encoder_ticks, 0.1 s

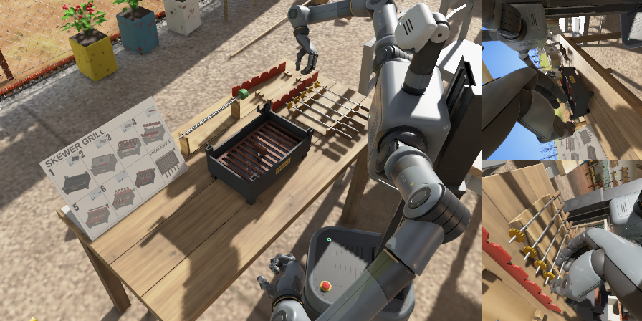R joints 32 102 -66 71 -37 101 -8, 376 -496 129, 26 43 -87, -85 53 1, 24, tips 17 27 124, 25 67 125, 6 67 124, -14 68 121. L joints 22 125 -75 83 8 100 -21, 359 523 261, 67 -48 -57, 56 83 -4, 34, tips 17 -22 123, 26 -72 125, 6 -72 125, -13 -40 66. Torso joints 611. Base. Camera 322 1004 1165, 14 -66 -73, -98 -20 -1
2409,3205,1302,2860,1632,3193,1953,24,17,27,124,25,67,125,6,67,124,-14,68,121,2296,3470,1198,2990,2142,3188,1804,34,17,-22,123,26,-72,125,6,-72,125,-13,-40,66,611,0,0,2048

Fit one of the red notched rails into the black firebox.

2396,3163,1295,2834,1614,3162,1932,24,17,26,123,25,67,125,6,68,124,-15,67,121,2296,3470,1198,2990,2142,3188,1804,34,17,-21,123,26,-72,125,6,-72,124,-13,-40,66,611,0,0,2048
